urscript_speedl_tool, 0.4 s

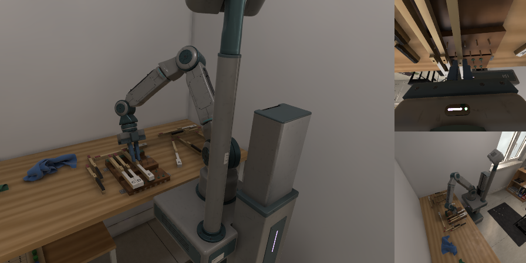R -238 566 936, 25 89 -37, 79 3 61, 11. Base. Camera 649, 2 41 91, 100 -5 0

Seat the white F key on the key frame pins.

speedl(in_tool([0.011, 0.001, 0.021, 0.00, 0.00, 0.00]), a=5)
rq_move(255)
set_base([0.000, 0.000, 0.000])
